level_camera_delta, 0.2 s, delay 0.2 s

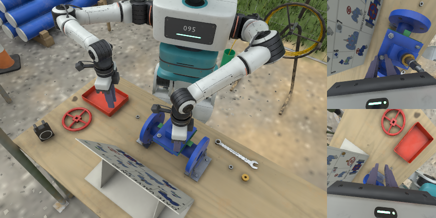R -193 750 637, 0 100 0, 10 0 99, 23. L 73 791 462, 0 100 0, 10 0 99, 23. Base. Camera 962, 2 78 63, 100 -3 0

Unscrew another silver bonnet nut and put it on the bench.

R500500500500500500500 L501496500500597500500 B500500500
